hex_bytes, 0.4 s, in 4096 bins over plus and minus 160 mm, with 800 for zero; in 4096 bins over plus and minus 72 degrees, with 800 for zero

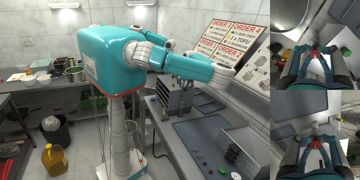R 314 508 851, 0 100 0, -72 0 70, 19, tips 0 -15 121, 17 0 121, 0 17 121, -16 0 121. L 248 505 1114, -1 100 -1, 99 1 12, 19, tips 0 16 121, 16 0 121, 0 -16 121, -17 0 121. Base. Camera 746, -1 52 86, 100 2 0

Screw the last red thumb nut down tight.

8018088028067F6D50F798008008008008008008008008008008008008028047FE80080BD58F778007FF7F3800800800800800800800800800800800800
